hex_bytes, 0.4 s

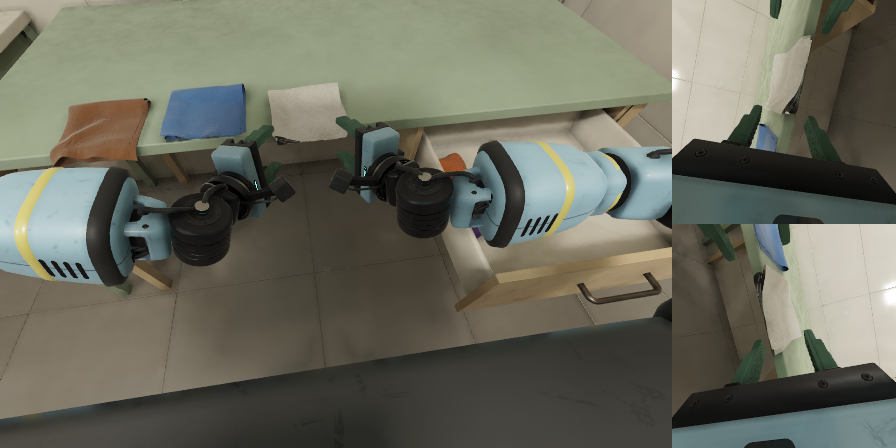R 15 339 390, -48 23 85, -3 -97 24, 55. L -117 346 371, 24 24 94, 5 96 -26, 60. Base. Head -8 58. Camera 1181, 0 85 53, 100 0 0

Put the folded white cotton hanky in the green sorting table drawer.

77672A99073E7527B980D8338C29928A87608526A9800800800800800
